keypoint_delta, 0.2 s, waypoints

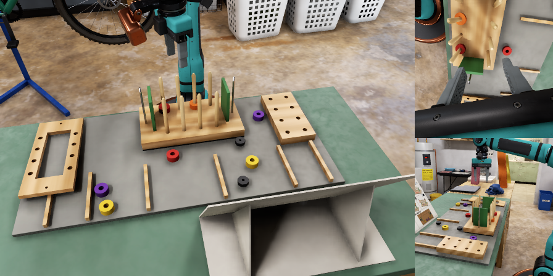R -85 463 779, 1 100 2, 51 1 -86, 58. Camera 749, -1 70 72, 100 1 0

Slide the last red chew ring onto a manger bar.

R483557432484498495540498552
